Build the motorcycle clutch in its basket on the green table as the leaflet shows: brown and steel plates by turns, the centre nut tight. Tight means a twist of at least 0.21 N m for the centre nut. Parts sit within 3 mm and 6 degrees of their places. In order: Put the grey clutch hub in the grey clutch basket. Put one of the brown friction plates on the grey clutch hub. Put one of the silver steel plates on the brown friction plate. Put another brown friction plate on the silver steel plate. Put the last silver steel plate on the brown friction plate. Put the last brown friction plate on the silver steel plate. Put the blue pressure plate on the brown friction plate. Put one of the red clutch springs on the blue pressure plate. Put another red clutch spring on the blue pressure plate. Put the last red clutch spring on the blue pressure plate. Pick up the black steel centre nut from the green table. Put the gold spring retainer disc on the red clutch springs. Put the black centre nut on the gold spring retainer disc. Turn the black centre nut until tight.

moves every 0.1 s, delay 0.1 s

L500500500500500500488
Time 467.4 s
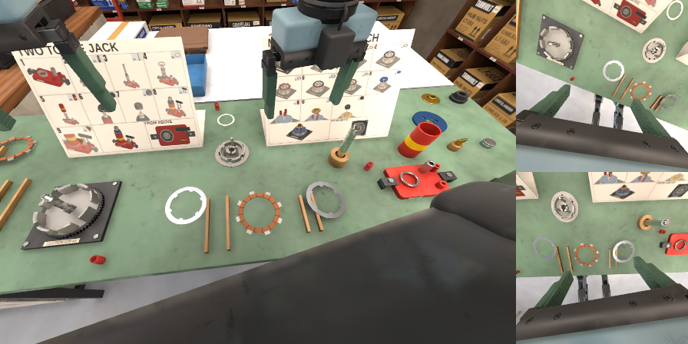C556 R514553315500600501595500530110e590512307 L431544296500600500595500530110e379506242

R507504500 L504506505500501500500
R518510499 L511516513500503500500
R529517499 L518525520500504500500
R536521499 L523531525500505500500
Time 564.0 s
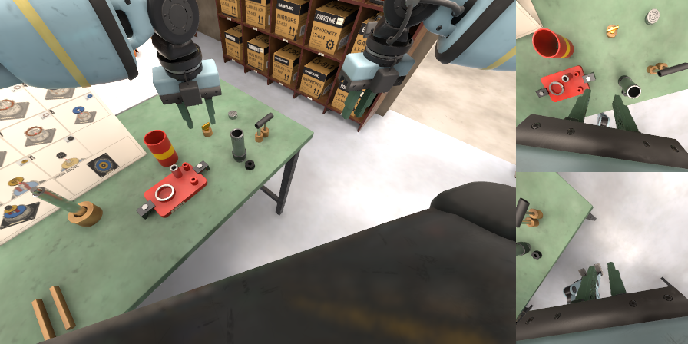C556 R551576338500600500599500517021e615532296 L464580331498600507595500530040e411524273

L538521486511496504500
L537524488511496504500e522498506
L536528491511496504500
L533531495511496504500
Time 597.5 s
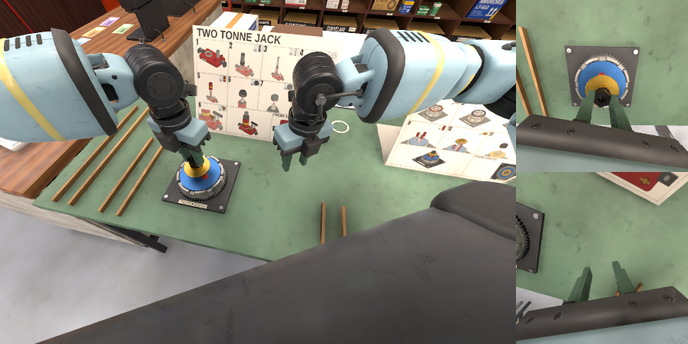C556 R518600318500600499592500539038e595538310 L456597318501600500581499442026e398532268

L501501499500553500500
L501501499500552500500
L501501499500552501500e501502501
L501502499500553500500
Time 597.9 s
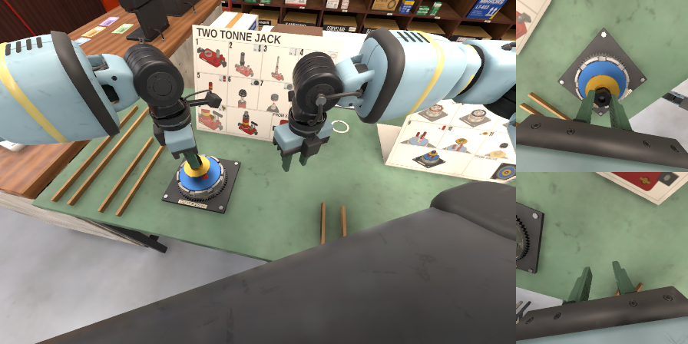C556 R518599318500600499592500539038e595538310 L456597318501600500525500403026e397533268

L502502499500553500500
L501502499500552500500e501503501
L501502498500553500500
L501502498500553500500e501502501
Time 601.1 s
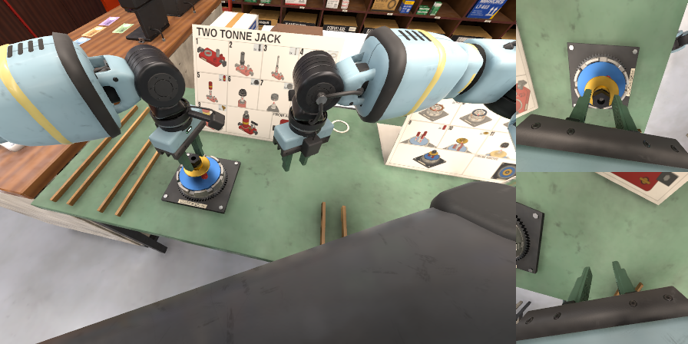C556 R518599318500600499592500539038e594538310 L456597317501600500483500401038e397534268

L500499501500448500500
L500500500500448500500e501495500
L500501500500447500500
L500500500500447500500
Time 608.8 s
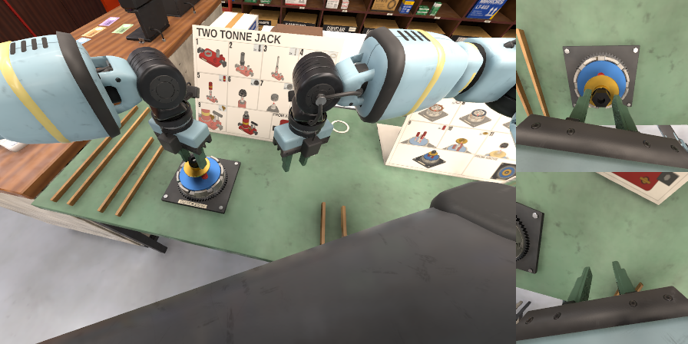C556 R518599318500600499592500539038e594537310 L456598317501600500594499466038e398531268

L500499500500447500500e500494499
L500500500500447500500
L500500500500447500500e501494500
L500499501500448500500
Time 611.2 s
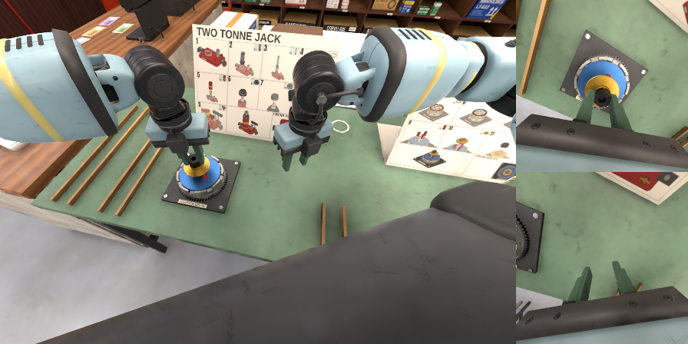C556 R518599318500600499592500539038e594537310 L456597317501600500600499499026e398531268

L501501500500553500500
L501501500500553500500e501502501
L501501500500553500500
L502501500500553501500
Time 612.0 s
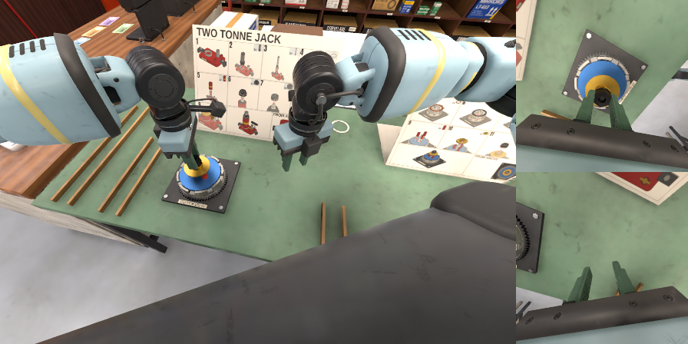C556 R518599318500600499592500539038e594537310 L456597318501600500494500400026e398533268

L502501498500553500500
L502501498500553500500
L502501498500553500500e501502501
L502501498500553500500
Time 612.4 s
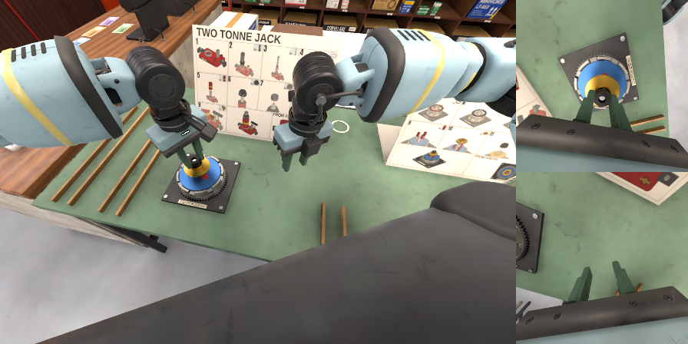C556 R518599318500600499592500539038e594537310 L456598318501600500424501435026e397535268

L502501498500553500500
L501501497500553500500e499503500
L501501497500553500500
L501501497500553500500e501501501
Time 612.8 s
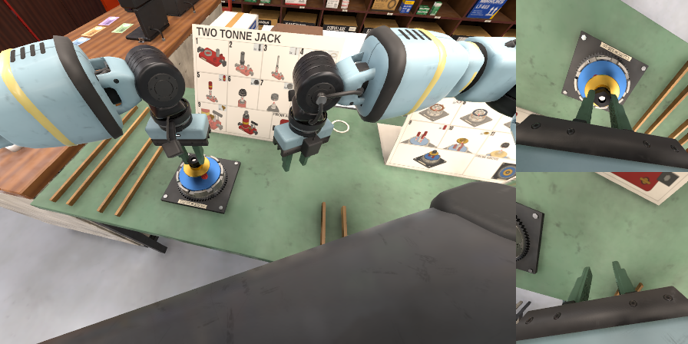C556 R518599317500600499592501539038e594536310 L456597318501600500400501510026e397536268

L501501497499553500500
L501501497499541500500
L500501497500519500500
hold
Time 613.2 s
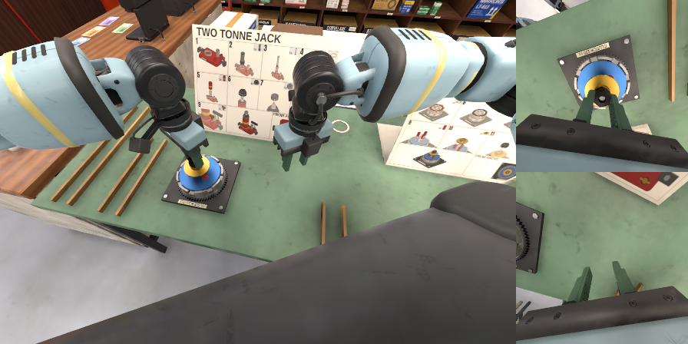C556 R518599318500600499592501539038e594537310 L456597318501600500427501569026e397537268

hold
L500501498499500500512
hold
hold
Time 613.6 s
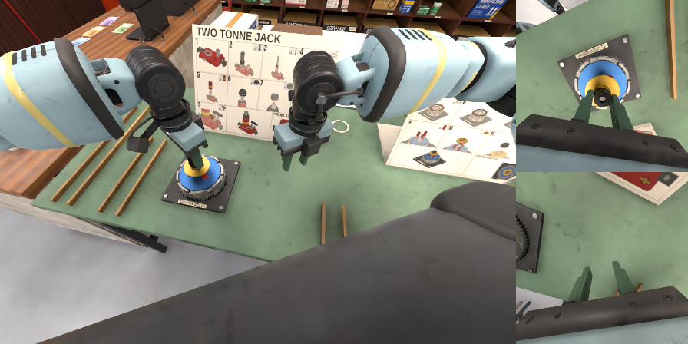C556 R518599318500600499592500539038e594537310 L456597318501600500429501570037e397537268

hold
L500500500500496500500
L500500500500477500500e500497500
L500500500500458500500
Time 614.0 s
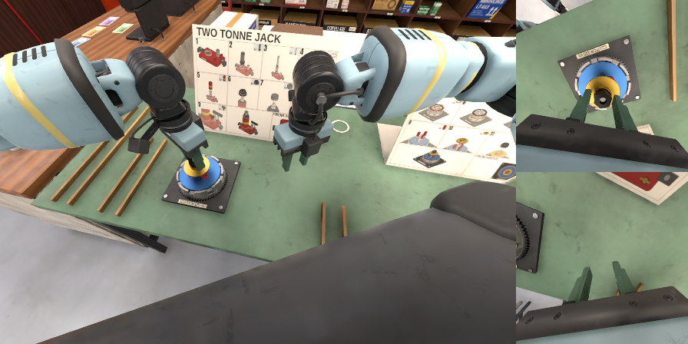C556 R518599318500600499592500539038e594537310 L456598317501600500424501565038e397537268

L500499500500449500500e500497500
L500499500500447500500
L500500500500447500500e502496501
L500500500500448500500
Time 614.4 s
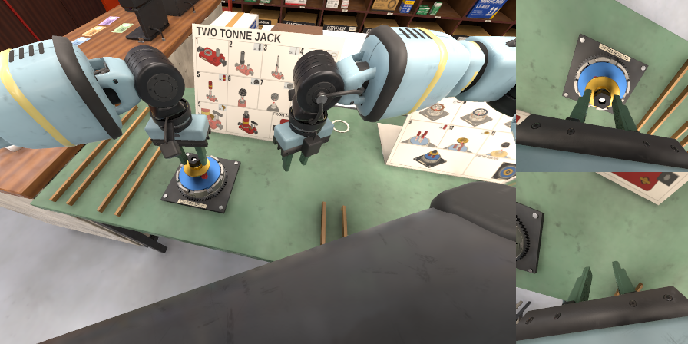C556 R518599318500600499592500539038e594537310 L456597317501600500400501493038e397536268

L500500500500448500500
L500501500500447500500e500498500
L500500500500447500500
L500499500499447500500e502497501
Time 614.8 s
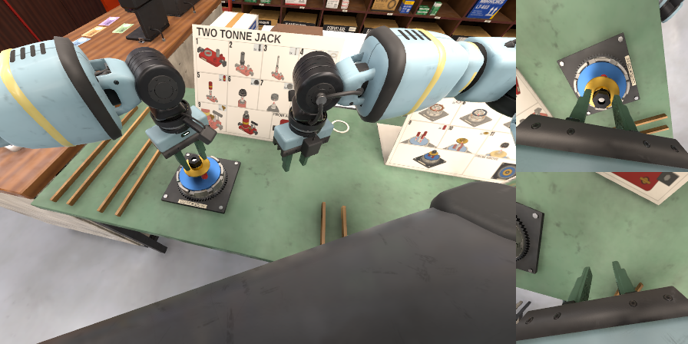C556 R518599318500600499592500539038e594536310 L456597317501600500436501423038e397535268

L500499500500448500500
L500500500500448500500e501494500
L500501500500447500500
L500500500500447500500
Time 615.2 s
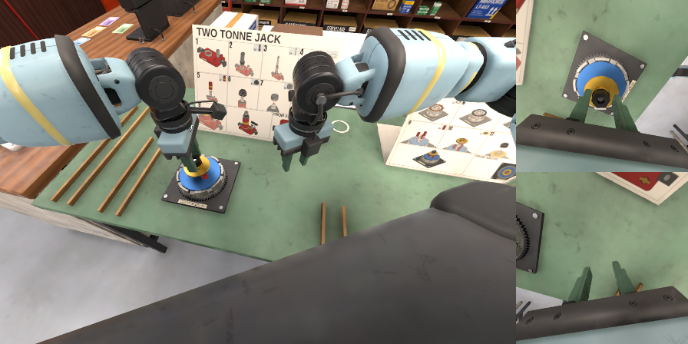C556 R518599318500600499592500539038e594537310 L456598317501600500510500401038e398534268

L500500500500448500500e502497501
L500500500500447500500
L500499500500447500500e501495500
L500500500500448500500
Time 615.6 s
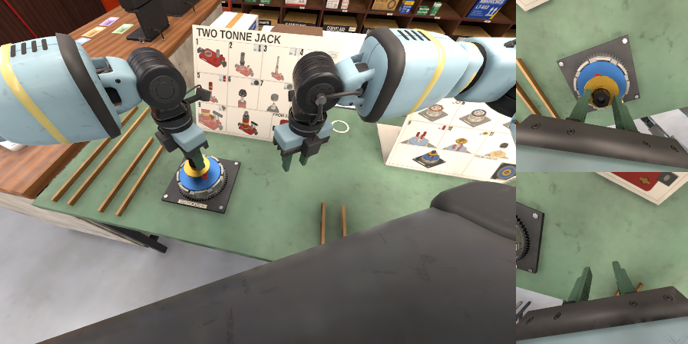C556 R518599318500600499592500539038e594537310 L456598317501600500579500439038e398532268

L500500501500448500500
L500500500500447499500e501494500
L500500500500447499500
L500499500500448500500
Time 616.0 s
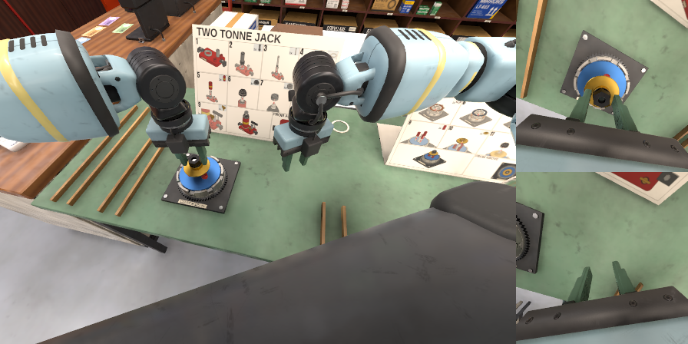C556 R518599318500600499592500539038e594537310 L456597317501600500599499515038e398530268

L500500500500448500500e501495500
L500500500500447500500
L500500500500447500500
L500500500500451500500e501495499
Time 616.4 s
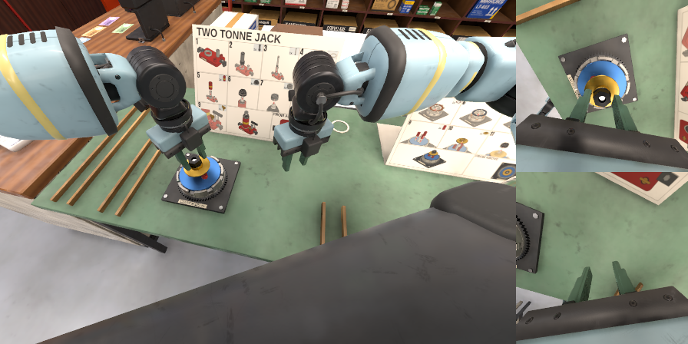C556 R518599318500600499592500539038e594537310 L456597317501600500558500581038e399528268

L500500500500470500500
L500500500500490500500
hold
hold
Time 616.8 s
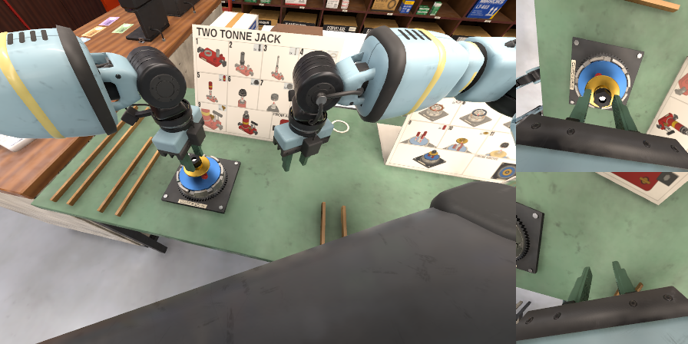C556 R518599318500600499592500539038e594537310 L456598317501600500524500597038e399527268

L500500500500500500477
hold
hold
hold
L500500499500504500500
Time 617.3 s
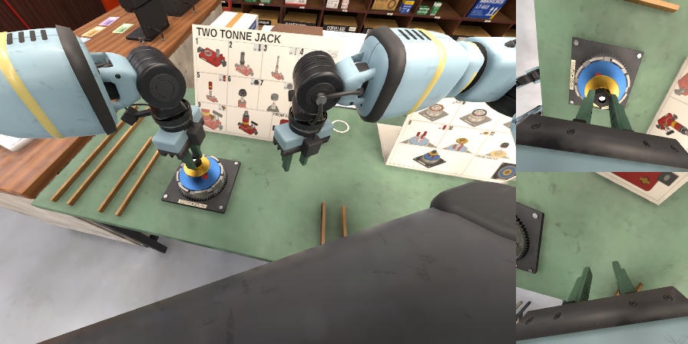C556 R518599318500600499592501539038e594537310 L456597317501600500524500597026e399527268

L500500499500523500500
L500500499500543500500e499504500
L500500499500551500500
L500500499500552500500
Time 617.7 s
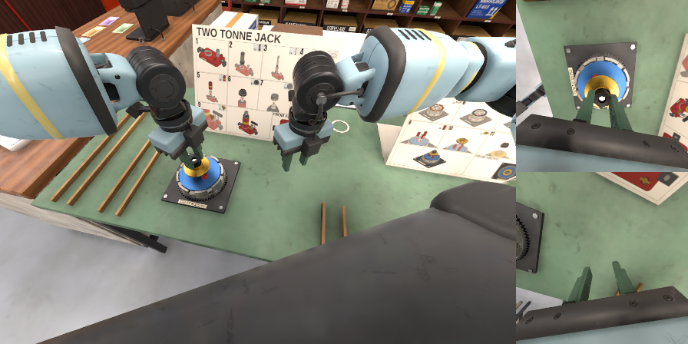C556 R518599318500600499592500539038e594537310 L456597317501600500555500583026e399528268

L500500499500552500500e499503500
L500500499500553500500
L501500499500553500500
L501500499500553500500e499504500
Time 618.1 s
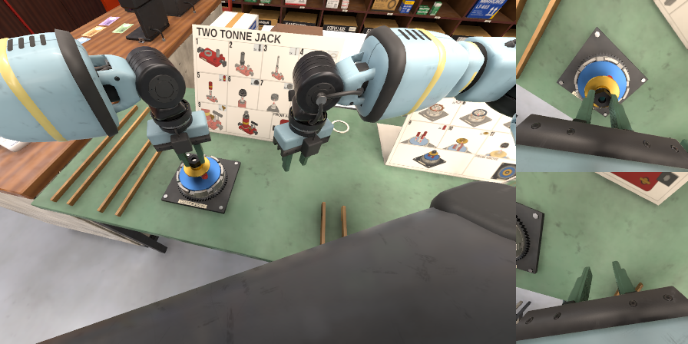C556 R518599318500600499592501539038e594537310 L456598317501600500598499518026e398530268

L501500499500553500500
L501500499500553500500e499504500
L501500499500553500500
L501500499500553500500e500502500
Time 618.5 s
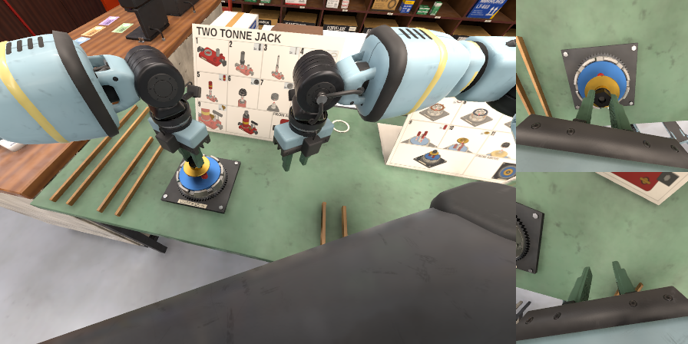C556 R518599318500600499592501539038e595536310 L456597317501600500581499442026e398532268

L501500499500553500500
L502500499500552500500
L502500499500552500500e501502501
L502500499500553500500
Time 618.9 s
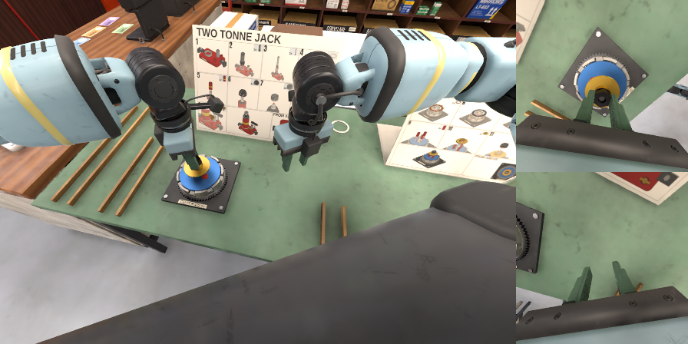C556 R518599318500600499592500539038e594537310 L456598318501600500515500401026e398534268

L502501498500553500500
L502501498500553500500e500501500
L502501498500553500500
L502501498500553500500
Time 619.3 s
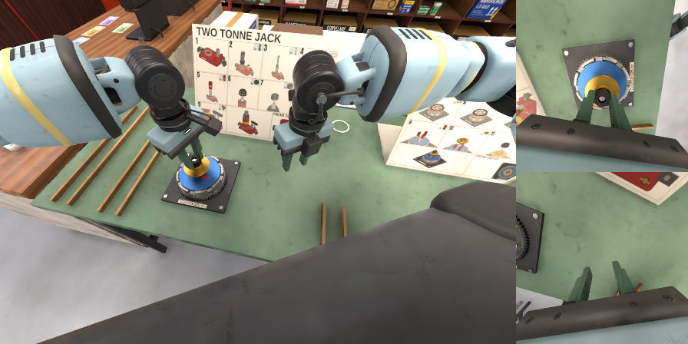C556 R518599318500600499592500539038e595537310 L456597318501600500439500421026e398535268

L501501498500553500500e500501500
L501501498500553500500
L501501498500553500500
L501501498500553500500
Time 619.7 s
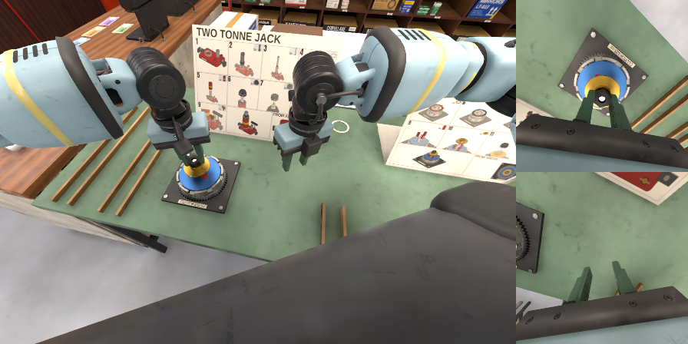C556 R518599318500600499592501539038e594537310 L456598318501600500400501500026e397537268

L501501498500553500500e500500500
L501501498500549500500
L501501498500530500500
L500500498500511500500
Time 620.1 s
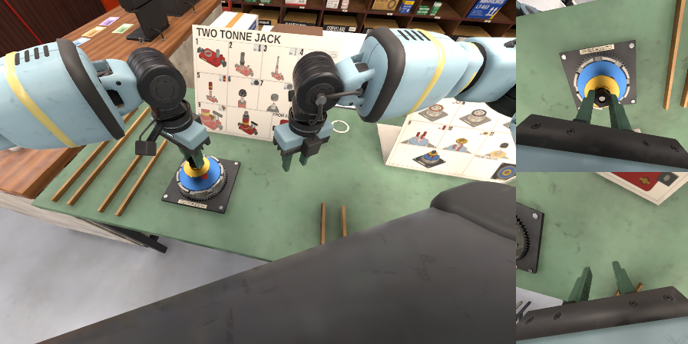C556 R518599318500600499592501539038e594537310 L456598318501600500422501563026e397537268

hold
hold
L500500498500499500512
hold
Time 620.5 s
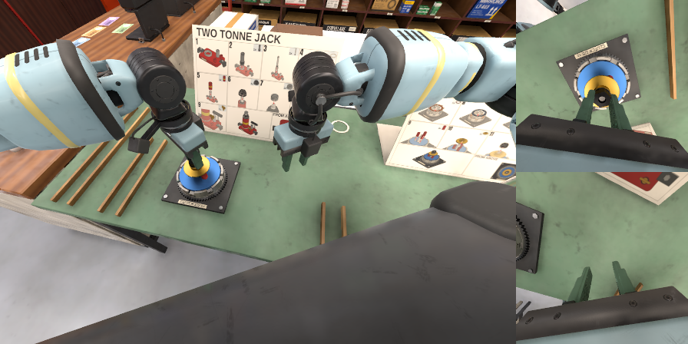C556 R518599318500600499592501539038e594537310 L456598318501600500429500570026e397537268

hold
hold
L500501500500496500500
L500500500500478500500
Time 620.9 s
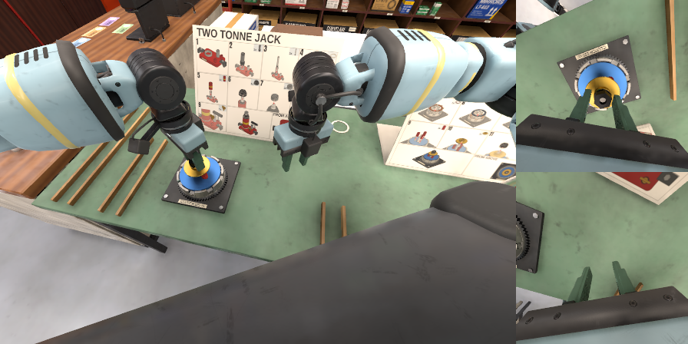C556 R518599318500600499592500539038e594537310 L456598317501600500428501569038e397537268

L500500500500458500500e500498500
L500500500500449500500
L501500501500448500500e502497501
L501499501500447500500
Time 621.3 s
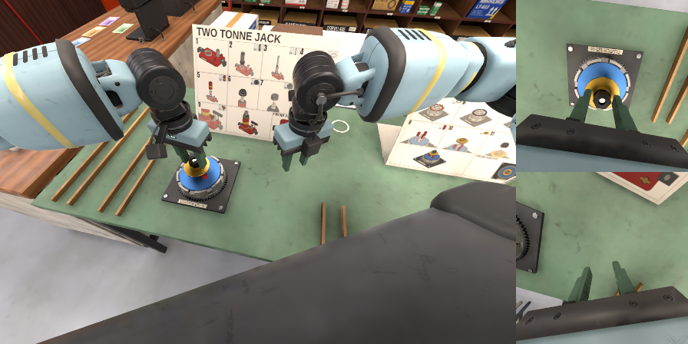C556 R518599318500600499592500539038e594537310 L456598317501600500403501523038e397537268

L500500500500447500500e499497499
L500501499500448500500
L500500500500448500500e499496499
L500499500500447500500
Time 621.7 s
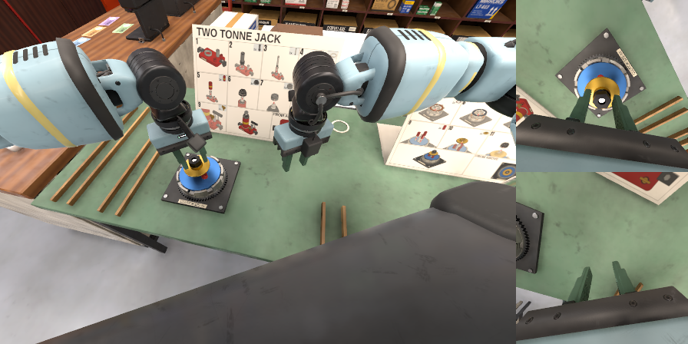C556 R518599318500600499592500539038e594537310 L456598317501600500416501446038e397536268

L500499500500447500500
L500500500500447500500e502497501
L500501500500447500500
L500500501500448500500e501495500
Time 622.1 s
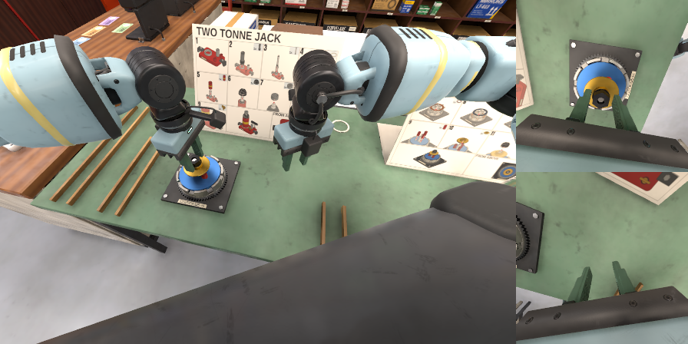C556 R518599318500600499592500539038e594537310 L456598317501600500481500402038e398534268

L500500500500448500500
L500499500500447500500
L500500500500447500500e501496500
L499500500500447500500
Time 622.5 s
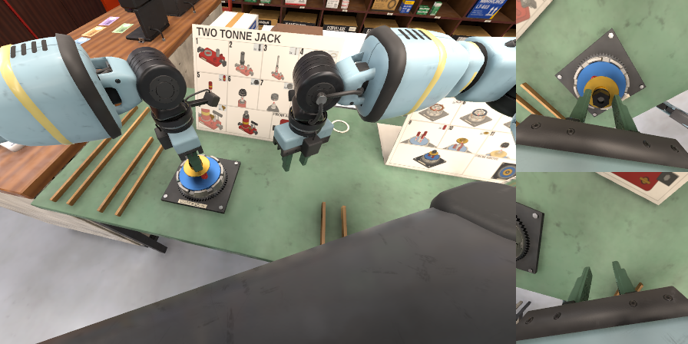C556 R518599318500600499592500539038e594537310 L456598317501600500557500418038e398533268

L500500500500448500500
L500501500500448499500e499496499
L500500500500448499500
L500499500500447500500
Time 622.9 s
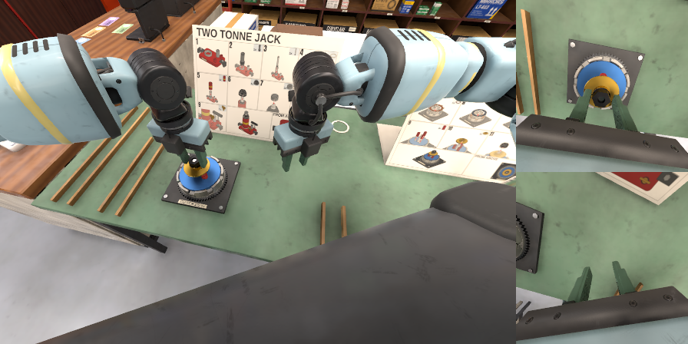C556 R518599318500600499592500539038e594537310 L456598317501600500599499484038e398531268

L500499500500447500500e503494501
L500500500500448500500
L500500500500448500500
L500501500500447500500e501495500
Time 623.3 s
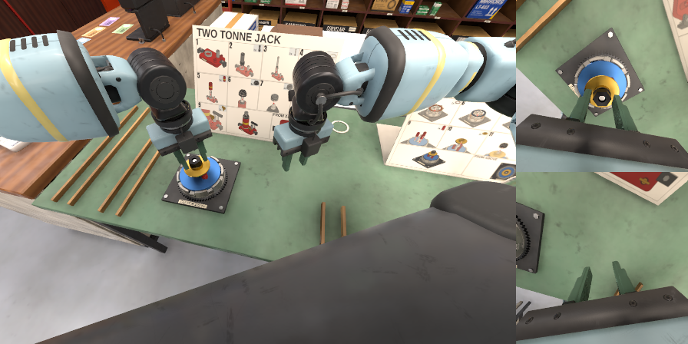C556 R518599318500600499592500539038e594537310 L456598318501600500580499560038e399530268

L500500500500451500500
L500500500500470500500
L500500500
hold
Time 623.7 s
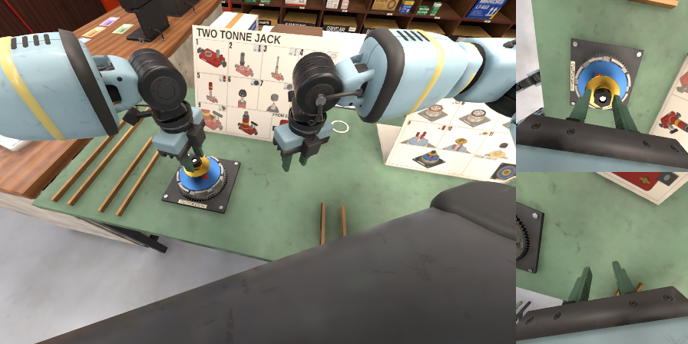C556 R518599318500600499592500539038e594537310 L456598317501600500526500597038e399528268

L500500500500500500500
L500500500500500500477
hold
hold
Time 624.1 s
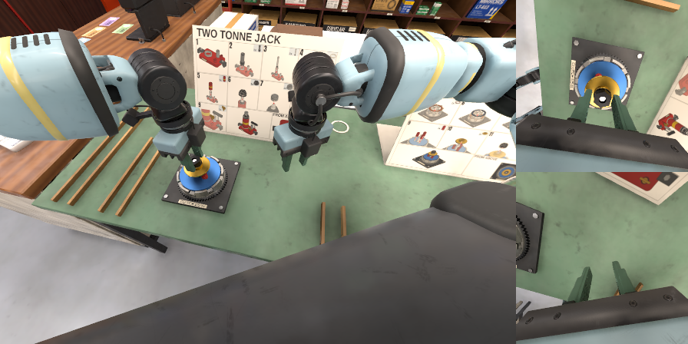C556 R518599318500600499592500539038e594537310 L456598318501600500525500597029e399528268

hold
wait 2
L500500499500512500500
L500500499500533500500e499501500
L500500499500548500500
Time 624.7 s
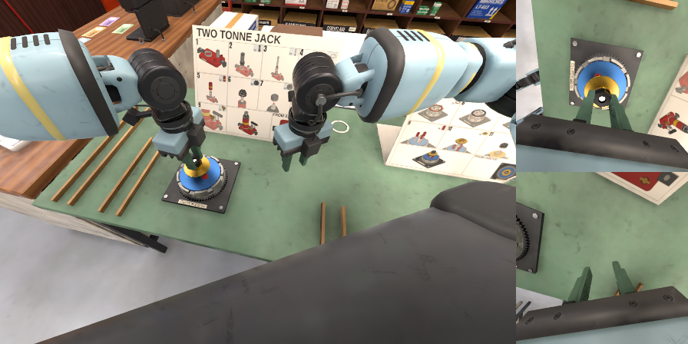C556 R518599318500600499592501539038e594537310 L456598318501600500532500595026e399529268

L500500499500552500500
L500500499500553500500e499503500
L500500499500553500500
L500500499500553500500
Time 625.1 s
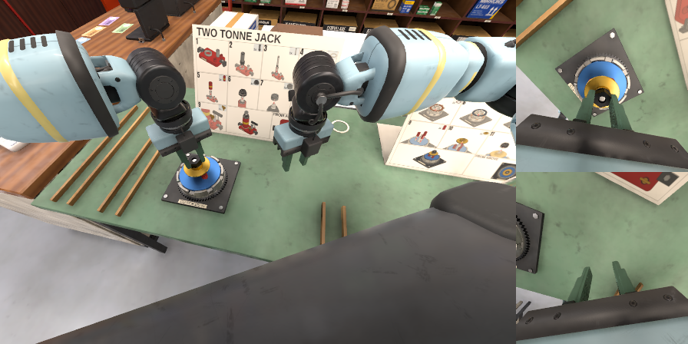C556 R518599318500600499592500539038e594537310 L456598317501600500588499547026e398530268

L501500499500553500500e499504500
L501500499500553500500
L501500499500553500500
L501500499500553500500e501502501
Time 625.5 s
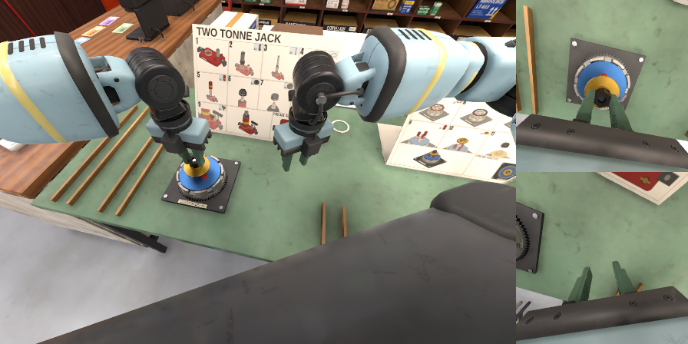C556 R518599318500600499592500539038e595537310 L456598317501600500595499469026e398532268

L501500499500553500500
L501500499500553500500
L501500499500553500500e501502501
L502500499500553500500
